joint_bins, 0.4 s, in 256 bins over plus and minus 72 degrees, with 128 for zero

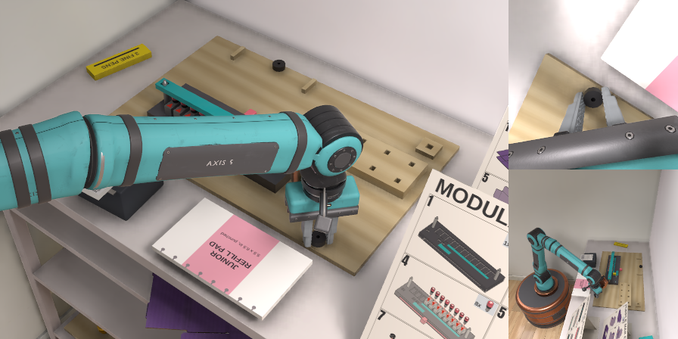R joints 31 12 97 1 71 -74, 664 -366 847, 0 1 -100, -68 74 1, 27. Camera -62 -721 1820, 59 39 -71, 55 -84 -1

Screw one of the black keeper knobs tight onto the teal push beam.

128 128 126 128 130 128 43
